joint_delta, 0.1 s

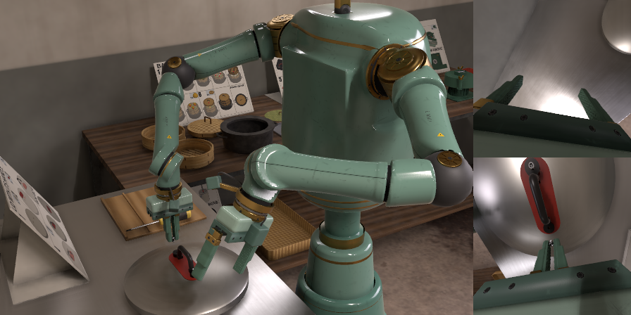R joints 80 22 -119 81 -116 65 -44, 452 -133 100, 1 0 -100, 100 2 1, 8. L joints 58 62 -60 106 -143 83 -51, 521 326 299, 47 -8 -88, -84 -37 -41, 110. Torso joints 472. Base. Camera 874 1126 913, -40 -82 -41, -89 46 -3

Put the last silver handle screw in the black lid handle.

R498498500499499499502499 B500500500
